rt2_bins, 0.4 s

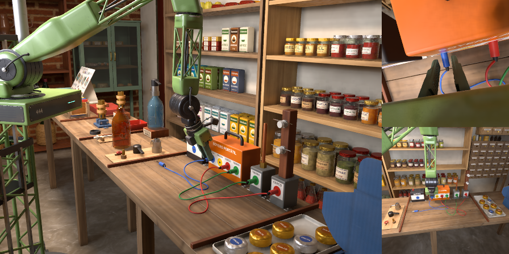R 757 147 55, 31 32 -90, 71 -71 0, 26. Base. Camera 1016 -1151 501, -24 94 -24, 97 25 0

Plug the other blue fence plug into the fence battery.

0 107 125 139 128 128 164 190 128 128 128
